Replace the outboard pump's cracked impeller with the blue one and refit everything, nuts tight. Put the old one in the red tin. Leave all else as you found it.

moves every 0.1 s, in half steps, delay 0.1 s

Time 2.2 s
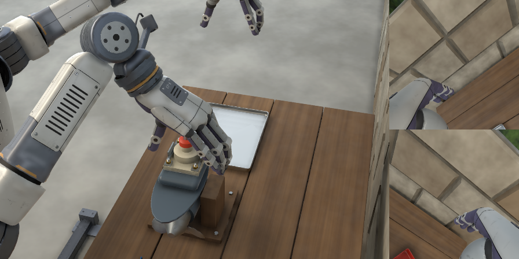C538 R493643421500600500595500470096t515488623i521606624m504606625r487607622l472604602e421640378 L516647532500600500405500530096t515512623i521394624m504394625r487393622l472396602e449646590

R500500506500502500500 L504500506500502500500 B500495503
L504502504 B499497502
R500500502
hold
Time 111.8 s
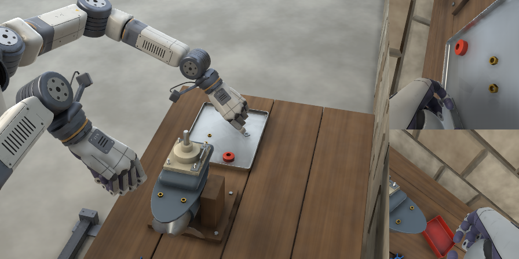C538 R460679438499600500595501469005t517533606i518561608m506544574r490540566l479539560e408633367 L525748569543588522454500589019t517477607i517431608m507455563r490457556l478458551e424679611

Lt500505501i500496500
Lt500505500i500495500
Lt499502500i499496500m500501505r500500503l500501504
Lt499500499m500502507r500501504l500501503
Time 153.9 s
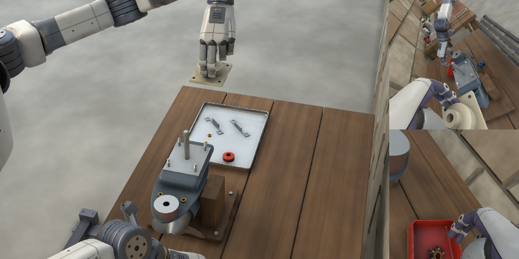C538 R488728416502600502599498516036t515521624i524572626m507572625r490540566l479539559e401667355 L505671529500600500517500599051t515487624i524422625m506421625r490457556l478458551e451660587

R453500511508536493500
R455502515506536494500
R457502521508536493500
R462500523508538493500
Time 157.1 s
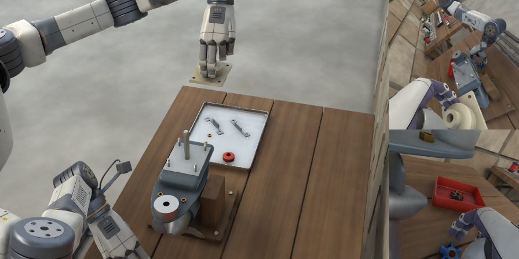C538 R464744448531595505550489414046t515517624i524577626m507577625r490540566l479539559e435670393 L505670529500600500517500599051t515487624i524422625m506421625r490457556l478458551e451660587

R498510498e505490510
Re502492506
R502500500
hold
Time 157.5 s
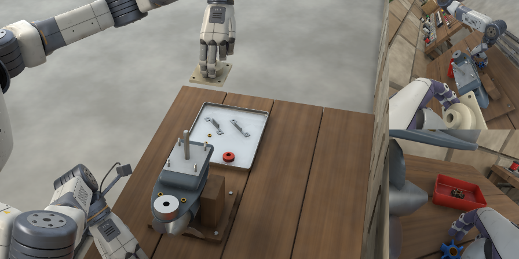C538 R463746448531595505550489414046t515517624i524577626m507577625r490540566l479539559e436668395 L505671529500600500517500599051t515487624i524422625m506421625r490457556l478458551e451661587

hold
hold
Rt500506500i500494500m500495500
hold
Rt500506500i500494500m500495500
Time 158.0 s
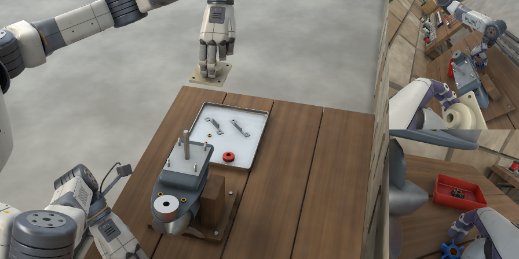C538 R463746448531595505550489414038t515520624i524573626m507574625r490540566l479539559e436667395 L505670529500600500517500599051t515487624i524422625m506421625r490457556l478458551e451661587

Rt500505500i500494500m500495500
Rt500504500i500494500m500495500
Rt500504500i500494500m500495500
Rt500504500i500494500m500495500
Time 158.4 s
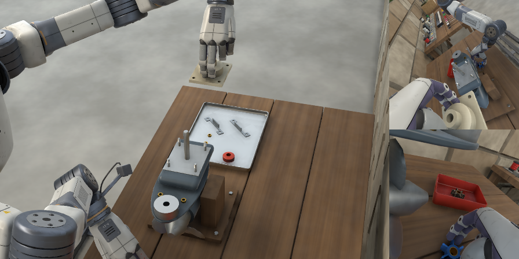C538 R463746448531595505550489414026t515526625i524566626m507568625r490540566l479539559e436667395 L505670529500600500517500599051t515487624i524422625m506421625r490457556l478458551e451661587

Rt500504500i500494500m500495500
Rt500505500i500493500m500495500
Rt500505500i500493500m500494500
Rt499500500i500493500m500499500
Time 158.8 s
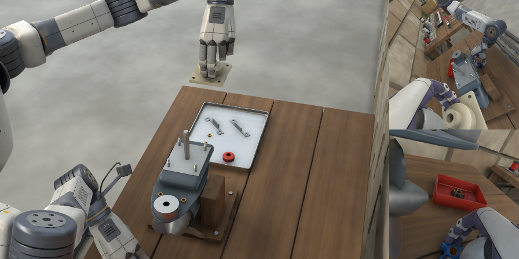C538 R463746448531595505550489414017t515529625i524558626m507563626r490540566l479539559e436667395 L505670529500600500517500599051t515487624i524422625m506421625r490457556l478458551e451661587

Ri500493499
Rt500506498i499497498m499497498
Rt501513497i499497498m499494498r500500498l500500498
Rt502517496i498496498m500493498r500500497
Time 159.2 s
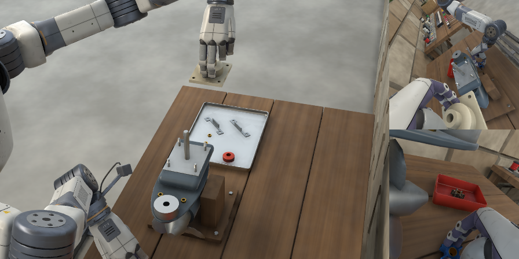C538 R463746448531595506550489414015t515529625i524556626m506562625r490540566l479539559e436667395 L505670529500600500517500599051t515487624i524422625m506421625r490457556l478458551e451661587

Rt502515496l501500497
Ri498494498m500493497r500500497
Rt501513497r500500497l501501497
Rm499492497
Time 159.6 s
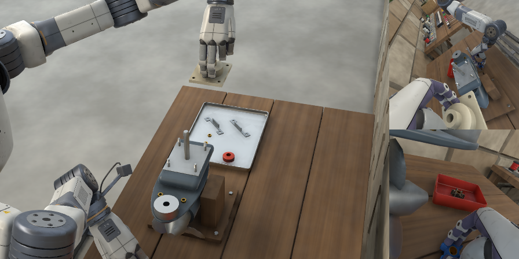C538 R463746448531595505550489414014t515530625i524557626m506563626r490540562l479539556e436667395 L505670529500600500517500599051t515487624i524422625m506421625r490457556l478458551e451661587

Rr500500497l500500498
Rt501513496l500500498
Rr500501497l500500498
R500492500
R500484500r500501498l500501498
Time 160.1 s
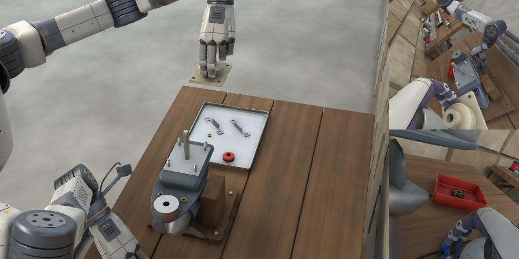C538 R463746448531595505550489414014t515530625i523557626m506562626r490541558l479540553e436667395 L505670529500600500517500599051t515487624i524422625m506421625r490457556l478458551e451661587

R500474500
R496468500
R478470508r499501499l500501499e503474508
R463470513e507460520
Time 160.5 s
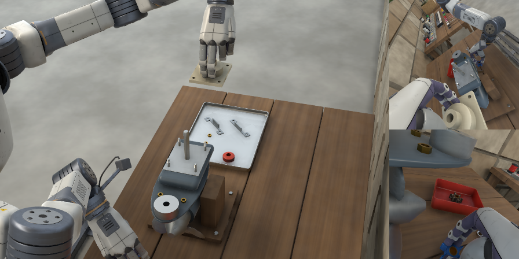C538 R463740448531595505550489414014t515530625i523557626m506562626r490541557l479541551e436663394 L505670529500600500517500599051t515487624i524422625m506421625r490457556l478458551e451660587

R461450513500492500500e501432518
R471426510500482500500e488408503
R484408503500478500500e472406478
R494400498500476500500
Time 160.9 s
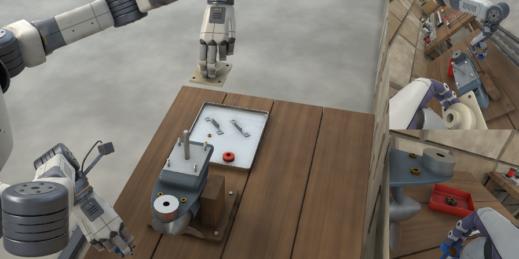C538 R455727451531595508557489419014t515530625i523557626m506562626r490542556l478542551e434645395 L505670529500600500517500599051t515487624i524422625m506421625r490457556l478458551e451660588

R498400498500474500500
R502398500500474500500
R502398500500474500500
R502398500500474500500
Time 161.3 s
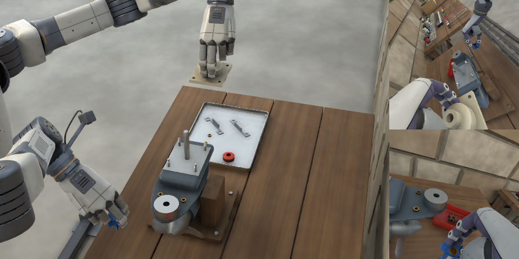C538 R455704451529595514572488431014t515530625i523557626m506562626r490542556l478542551e421630384 L505670529500600500517500599051t515487624i524422625m506421625r490457556l478458551e451660588

R504400502500474500500
R513402509500472500500e447480458
R532418528500470500500e472492480
R553440544500468500500e500496504
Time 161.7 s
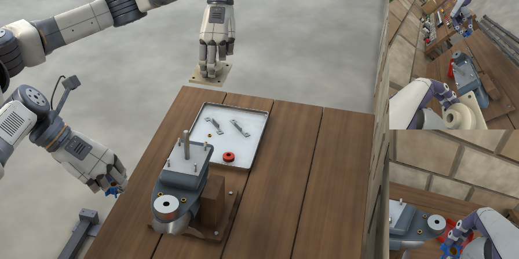C538 R457683453525595520584488448014t515530625i523557626m506562626r490542556l478542551e411625376 L505670528500600500517500599051t515487624i524422625m506421625r490457556l478458551e451660588

R570460559500470500500e524500522
R577480565500472500500e536506533
R577490569500474500500
R577492567500474500500
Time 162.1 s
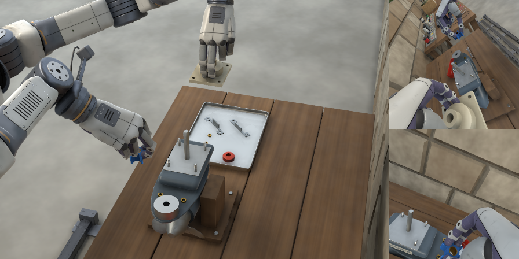C538 R471675466520595524594489468014t515530625i523557626m506562626r490542556l478542551e418626383 L505671529500600500517500599051t515487624i524422625m506421625r490457556l478458551e451660588

R575492567502474498500
R569492561502478498500
R556494550500482500500
R541498537500486500500
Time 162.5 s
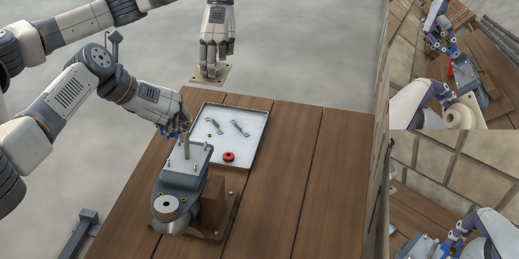C538 R487673480515595527598489485014t515530625i523557626m506562626r490542556l478542551e426629393 L505670529500600500517500599051t515487624i524422625m506421625r490457556l478458551e451660587

R522512521t500512497i499494498m500492497r500501499
R506520506502498498500
R500516500
hold
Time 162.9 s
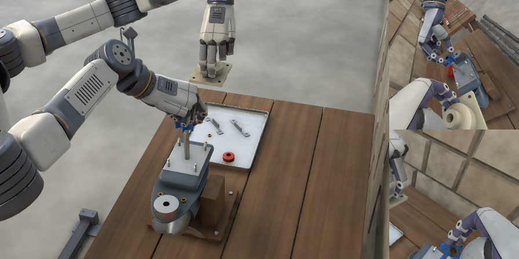C538 R491675484514595529599489490014t515530625i524556626m506562626r490543556l478542551e428631395 L505670529500600500517500599051t515487624i524422625m506421625r490457556l478458551e451660587

R500502500
hold
hold
hold
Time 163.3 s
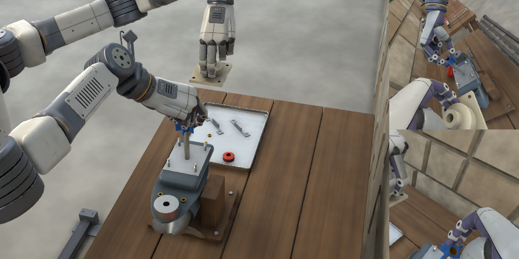C538 R491675484514595529599489490014t515530625i524556626m506562626r490543556l478542551e428631394 L505670529500600500517500599051t515487624i524422625m506421625r490457556l478458551e451660588

R500502498500502500500
R502504500
R502508500
R500510500
R500512500
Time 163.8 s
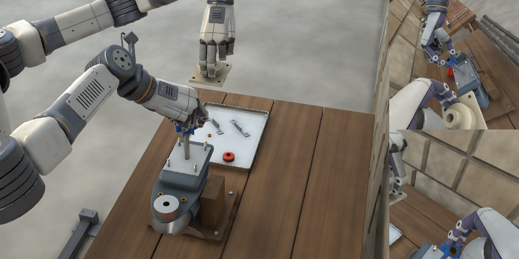C538 R491677484514595529599489489014t515530625i524556626m506562626r490543556l478542551e428632395 L505670529500600500517500599051t515487624i524422625m506421625r490457556l478458551e451660588

R500510500
R500506500
hold
hold
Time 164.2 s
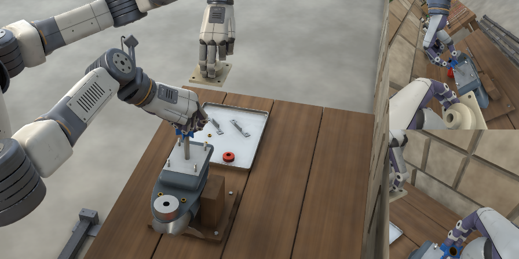C538 R491678484514595529599489489014t515530625i523556626m506562626r490543556l478542551e429632395 L505670529500600500517500599051t515487624i524422625m506421625r490457556l478458551e451660588

R500518500
R500536500
R502548500
R502554500
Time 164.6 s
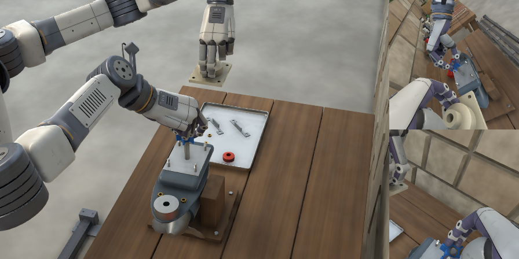C538 R491685484514595529599489489014t515529625i523556626m506562626r490543556l478542551e430636394 L505670529500600500517500599051t515487624i524422625m506421625r490457556l478458551e451660588

R500550500e508516503
R500540500
R500530500
R500520500
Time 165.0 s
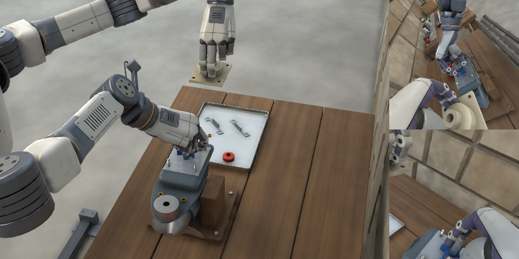C538 R491694484514595529599489489014t515529625i523556626m506562626r490543556l478542551e432639395 L505670529500600500517500599051t515487624i524422625m506421625r490457556l478458551e451660588

R500510500
R500506500
hold
hold
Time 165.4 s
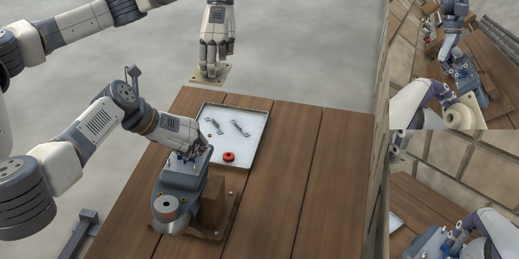C538 R491696484514595529599489489014t515530625i523556626m506562626r490543556l478542551e432640395 L505670529500600500517500599051t515487624i524422625m506421625r490457556l478458551e451660588

hold
Rt500507498i500498499m500496498
Rt499500500i500499500m500499500
Rt500498500i500502500m500502500
Rt500496500i500504500m500504500
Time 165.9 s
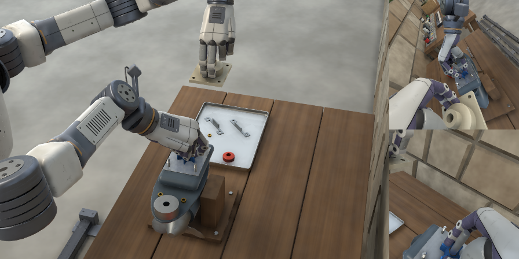C538 R491696484514595529599489489017t515528625i524557626m506563626r490543556l478542551e432640395 L505670529500600500517500599051t515487624i524422625m506421625r490457556l478458551e451660588

Rt500491500i501514500m500510500r500499502l500499501
Rt500479499i500526499m500522499r501497503l501498505
Ri499523500m500520499r500498506l500499504
Rt500488499i499517499r500499504l501498504
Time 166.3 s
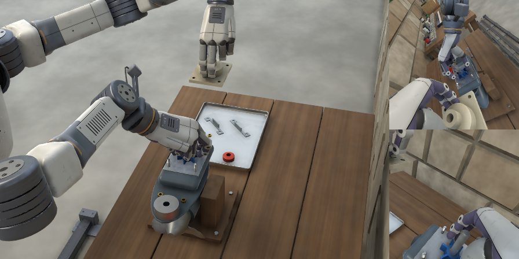C538 R491696484514595529599489489055t515511625i524579625m506582625r490540559l478540554e432640395 L505670529500600500517500599051t515487624i524422625m506421625r490457556l478458551e451660588

Ri500507500l500499504
Rm500501500r500500502l501499504
Rr500500502l500501503
Rr500500502l501500502
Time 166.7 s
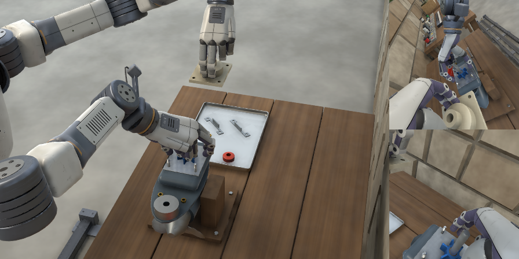C538 R491696484514595529599489489064t514507624i524587625m506586625r490540563l478539559e432640395 L505670529500600500517500599051t515487624i524422625m506421625r490457556l478458551e451660588

Rr500500502
Rr500500502
R500494500r500500502
R500484500
R500464500
R500440500
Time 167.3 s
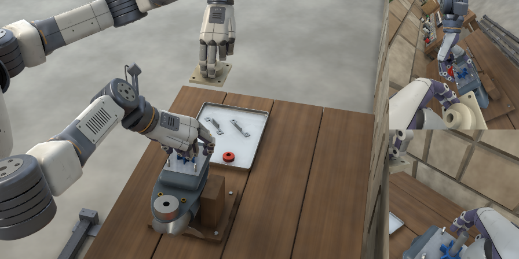C538 R491693484514595529599489489064t514507624i524587625m506586625r490540566l479539560e431638394 L505670529500600500517500599051t515487624i524422625m506421625r490457556l478458551e451660588

R500426500
R500420500
R495438480494504504500
R482468447487510509500
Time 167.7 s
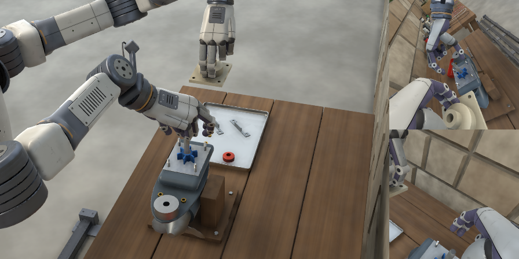C538 R491677483514595528599489489064t515507624i524586625m506586625r490540566l479539560e428631394 L505670529500600500517500599051t515487624i524422625m506421625r490457556l478458551e451660588

R474494424483514511500
R472516412479516514500
R472530412479516514500
R474536418479516514500
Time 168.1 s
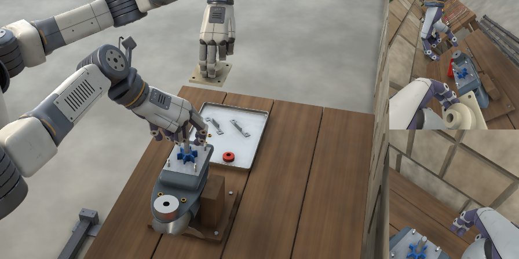C538 R485678466508599514598495479064t515507624i524586625m506586625r490540566l479539560e422628387 L505670528500600500517500599051t515487624i524422625m506421625r490457556l478458551e451660588

R479534429481514513500e483494481
R482528445485512511500
R487522465490506507500
R495524484496502502500
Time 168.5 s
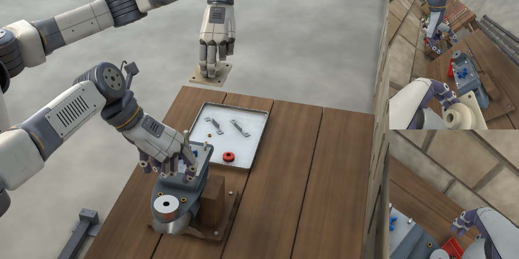C538 R481684451500600501595500470064t515507624i524586625m506586625r490540566l479539560e419627383 L505670529500600500517500599051t515487624i524422625m506421625r490457556l478458551e451660588

R500522496
hold
hold
hold
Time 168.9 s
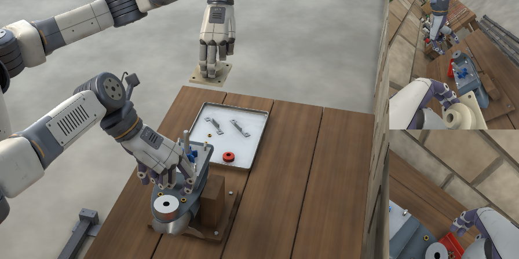C538 R480688450500600500595500470064t515507624i524586625m506586625r490540566l479539560e420629383 L505670529500600500517500599051t515487624i524422625m506421625r490457556l478458551e451660588

hold
hold
R500510500
R500522500
R502530500
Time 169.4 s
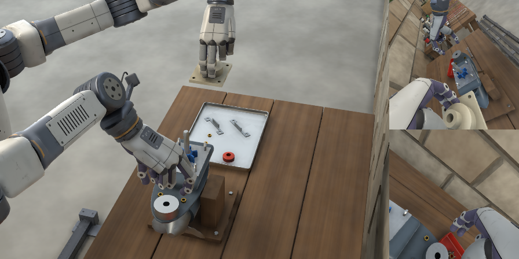C538 R480689450500600500595500470064t515507624i524586625m506586625r490540566l479539560e420630383 L505670529500600500517500599051t515487624i524422625m506421625r490457556l478458551e451660588

R502532500
R500540500
R500546500
R500538500
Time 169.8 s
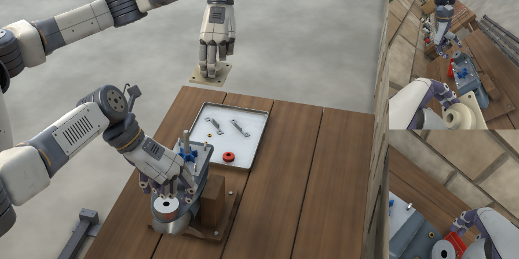C538 R481697450500600500595500470064t515507624i524586625m506586625r490540566l479539560e422634383 L505670529500600500517500599051t515487624i524422625m506421625r490457556l478458551e451660588

R500526500
R500516500
R500510500
hold
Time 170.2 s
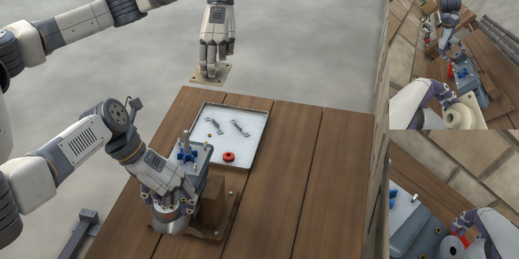C538 R481702450500600500595500470064t515507624i524586625m506586625r490540566l479539560e423635383 L505670529500600500517500599051t515487624i524422625m506421625r490457556l478458551e451660588

hold
hold
Rt500506500i500495500m500495500
hold
Rt500506500i500495500m500495500
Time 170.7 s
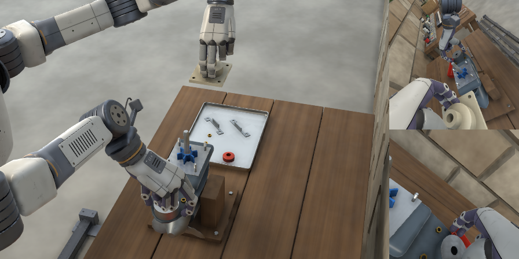C538 R481703450500600500595500470057t515511624i524583625m506583625r490540566l479539560e423636383 L505670529500600500517500599051t515487624i524422625m506421625r490457556l478458551e451660588

Rt500505500i500495500m500495500
Ri500495500m500495500
Rt500504500i500495500m500495500
Rt500504500i500495500m500495500
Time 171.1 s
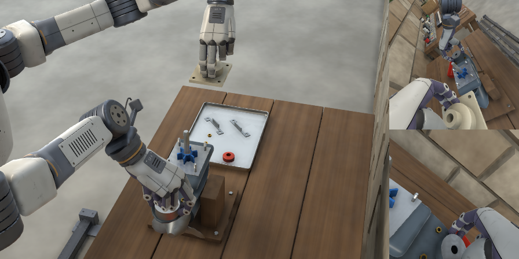C538 R481703450500600500595500470047t515515624i524577625m506578625r490540566l479539560e423636383 L505670529500600500517500599051t515487624i524422625m506421625r490457556l478458551e451660588

Rt500499500i500495500m500501500
Rt501500500i500499500m500499500
Rt501506500i500499500m500498500l500500499
Rt501511499i499497499m500495499r500500497l500500498
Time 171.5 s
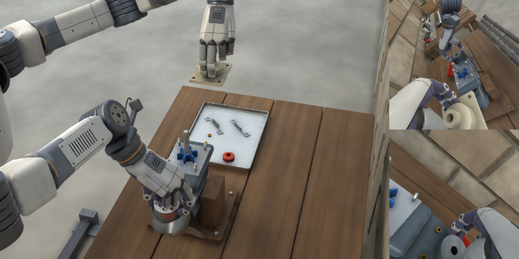C538 R481703450500600500595500470046t515515624i524575626m506577625r490540566l479539559e423636383 L505670529500600500517500599051t515487624i524422625m506421625r490457556l478458551e451660588

Rt501513499i499495499m500495499l501500497
Rr500500497
Rt500512498i500493499m500493498r500500497l501501497
Rr500500497
Rl500500498
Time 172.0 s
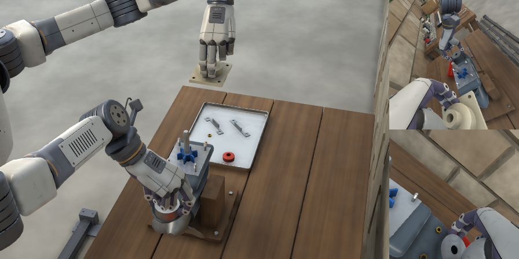C538 R481703450500600500595500470044t515517624i524575625m506576625r490540562l479539556e423636383 L505670529500600500517500599051t515487624i524422625m506421625r490457556l478458551e451660588

Ri499494499m500494499r500500497l500500498
R500496500
R500488500r500501497l500501498
R500474500
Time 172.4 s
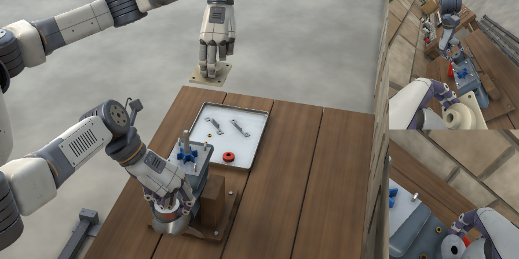C538 R481702450500600500595500470044t515517624i524575625m506576625r490540559l479540553e423635383 L505670529500600500517500599051t515487624i524422625m506421625r490457556l478458551e451660588

R498460500
R501452508r499501499l500501499
R505446520e497468520
R511442535
